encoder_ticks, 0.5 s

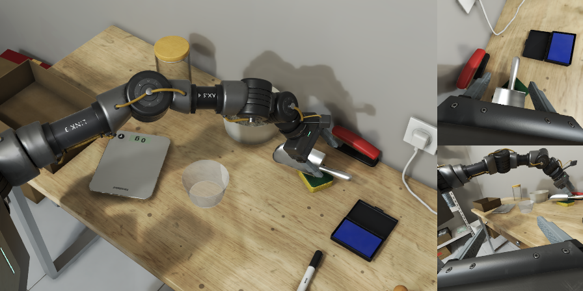R joints 44 38 -39 113 -47 24 -122, 459 -50 1006, -7 99 -7, 100 8 4, 110. L joints 101 24 -129 40 -32 24 -95, 836 374 959, 60 -15 -79, -58 -76 -30, 80. Torso joints 669. Camera 470 -540 2080, 7 66 -75, 99 -12 -1
2545,2484,1603,3339,1513,2318,662,110,3200,2326,577,2498,1680,2324,962,80,669

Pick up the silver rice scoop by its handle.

2545,2482,1602,3337,1512,2317,660,110,3134,2223,595,2423,1686,2137,896,61,670
